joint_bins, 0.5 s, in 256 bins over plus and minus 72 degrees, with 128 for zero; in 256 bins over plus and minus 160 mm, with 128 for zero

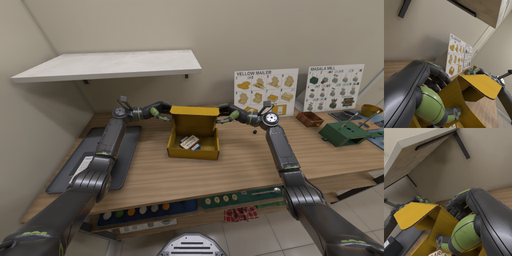R joints 38 23 -12 77 101 -65 9, 570 -108 179, -22 94 -25, 95 27 18, 42, tips 15 18 124, 22 75 125, 4 76 125, -12 75 122, -27 78 109. L joints 47 19 -13 61 104 -75 0, 583 92 178, -36 -90 -23, -90 40 -18, 43, tips 15 -18 124, 21 -76 125, 4 -75 125, -12 -76 122, -28 -78 110. Torso joints 368. Base. Head 0 43. Camera 106 0 542, 73 0 -68, 0 -100 0

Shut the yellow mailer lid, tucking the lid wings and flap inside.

126 126 128 129 132 113 84 112 128 128 128 127 128 128 128 128 128 128 128 128 128 128 128 126 127 128 129 130 111 85 108 128 127 128 128 128 128 128 128 128 128 128 128 128 128 128 128 128 128 128 128 128
